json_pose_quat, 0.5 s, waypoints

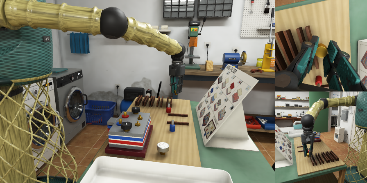R 859 210 961, 2 -1 -100, 86 -51 2, 21. Base. Camera 794 -949 1266, -14 95 -27, 99 14 0
{"arm": {"position": [0.859, 0.210, 0.961], "rotation": [0.007, 0.868, 0.496, 0.006], "gripper": 0.021}, "base": [0.000, 0.000, 0.000]}

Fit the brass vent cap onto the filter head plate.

{"arm": {"position": [0.821, 0.085, 0.991], "rotation": [0.004, 0.660, 0.751, -0.002], "gripper": 0.000}}
